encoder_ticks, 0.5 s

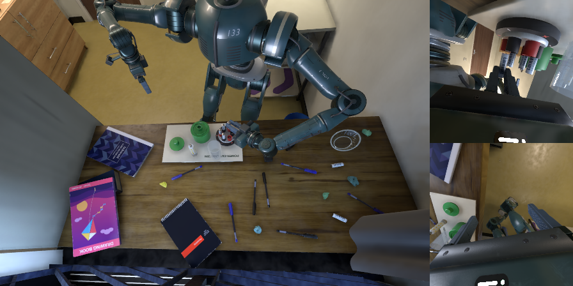R joints 109 76 -93 133 -76 98 -81, 315 -282 202, 1 0 -100, -65 -76 -1, 110. L joints 58 66 -88 108 152 -61 75, 311 126 90, -34 -90 -26, 94 -35 -1, 13. Torso joints 358. Base. Camera 720 321 839, -36 -26 -90, -43 90 -9
3289,2909,988,3562,1181,3158,1127,110,2713,2793,1051,3280,3778,1357,2903,13,358,0,0,2048

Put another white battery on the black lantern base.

3289,2909,988,3561,1181,3158,1127,110,2697,2782,1048,3261,3775,1357,2885,0,358,0,0,2048
